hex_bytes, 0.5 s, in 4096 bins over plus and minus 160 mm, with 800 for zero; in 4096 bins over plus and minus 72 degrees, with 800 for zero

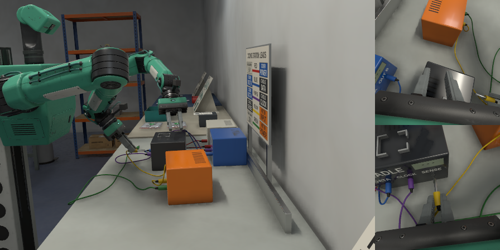R -226 328 1316, 61 79 -2, -3 -1 -100, 12. L -55 251 1318, 11 76 -64, -98 0 -17, 30. Base. Camera 1210, -1 18 98, 100 4 0

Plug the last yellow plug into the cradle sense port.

7DD7CD85C8137FF7EBFFF800800800800800800BB4800800800
